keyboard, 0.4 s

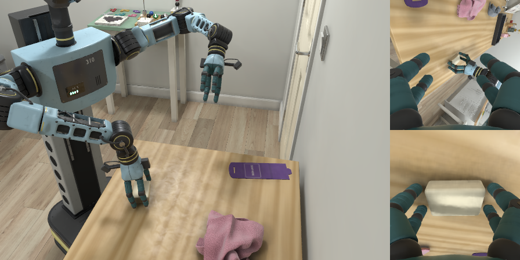R -172 795 774, 17 99 1, -3 0 100, 90, tips 19 -53 131, 19 53 131, -19 53 131, -19 -53 131. L 47 581 1014, -18 62 -77, -13 -79 -60, 69, tips 19 43 131, 19 -43 131, -19 -43 131, -19 43 132. Base. Camera 815, 0 59 81, 100 0 0

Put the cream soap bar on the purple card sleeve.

R> x34 thumb 0 22 -1 index 0 -29 -1 middle 0 -29 -1 ring 0 28 -1
